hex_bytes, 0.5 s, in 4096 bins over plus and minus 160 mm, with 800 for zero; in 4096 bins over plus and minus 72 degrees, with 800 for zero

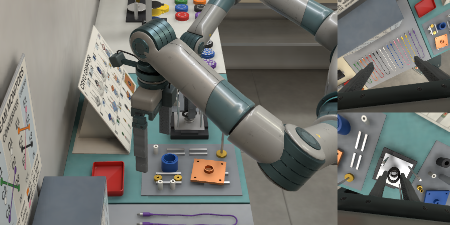R 84 1123 1597, 1 100 0, -27 1 96, 40. L -24 767 955, 0 100 0, 34 0 94, 128. Base. Camera 1979, 1 58 82, 100 -1 0

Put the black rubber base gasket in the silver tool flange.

80480283E7FC803800B2B800800800800800800000800800800
